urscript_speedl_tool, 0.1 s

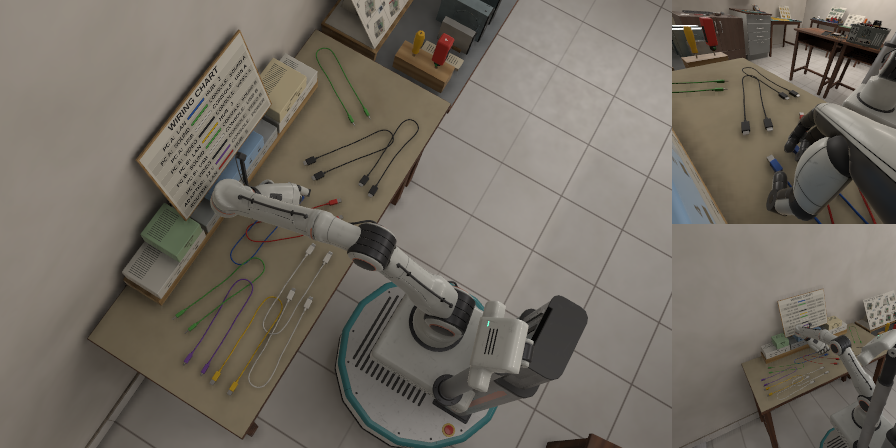R -48 1944 787, 2 89 45, 99 3 -10, 21, tips 24 37 155, 24 96 157, 9 62 106, -14 57 94, -30 55 84. Base. Camera 1973, 5 94 33, 100 -6 0

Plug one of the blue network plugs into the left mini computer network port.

speedl(in_tool([-0.009, -0.004, 0.052, 0.00, 0.00, 0.00]), a=5)
rq_move(215)
set_thumb([0.000, 0.000, 0.000])
set_index([0.000, 0.000, 0.000])
set_middle([0.000, 0.000, 0.000])
set_ring([0.000, 0.000, 0.000])
set_little([0.000, 0.000, 0.000])
set_base([0.000, 0.000, 0.00])
